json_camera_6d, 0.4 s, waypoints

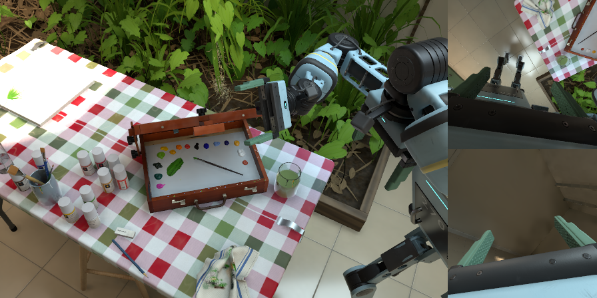R 48 -74 851, -73 28 -63, -18 -96 -21, 110. L 276 16 711, -3 65 76, -28 -74 61, 110. Camera 1856, 3 -65 -76
{"right": {"position": [0.048, -0.074, 0.851], "rotation": [0.659, 0.039, -0.751, -0.183, -0.960, -0.210], "gripper": 0.110}, "left": {"position": [0.276, 0.016, 0.711], "rotation": [-0.961, 0.192, -0.200, -0.276, -0.739, 0.615], "gripper": 0.110}}

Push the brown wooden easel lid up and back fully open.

{"right": {"position": [-0.053, -0.070, 0.874], "rotation": [0.396, -0.211, -0.894, -0.216, -0.967, 0.133], "gripper": 0.110}, "left": {"position": [0.275, 0.016, 0.711], "rotation": [-0.961, 0.192, -0.200, -0.276, -0.739, 0.615], "gripper": 0.110}}
